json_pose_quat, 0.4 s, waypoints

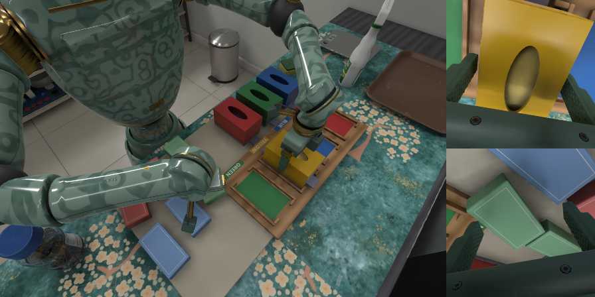R 488 -100 86, -24 18 -95, -59 -81 0, 95. L 603 148 88, 0 0 -100, -1 100 0, 96. Base. Camera 701 -209 609, -41 38 -83, 71 71 -2
{"right": {"position": [0.488, -0.100, 0.086], "rotation": [0.049, -0.939, 0.308, 0.145], "gripper": 0.095}, "left": {"position": [0.603, 0.148, 0.088], "rotation": [0.001, -0.004, 1.000, 0.002], "gripper": 0.096}, "base": [0.000, 0.000, 0.000]}

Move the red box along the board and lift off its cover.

{"right": {"position": [0.488, -0.099, 0.086]}, "left": {"position": [0.569, 0.148, 0.131], "rotation": [-0.004, -0.004, 1.000, 0.002], "gripper": 0.099}, "base": [0.000, 0.000, 0.001]}
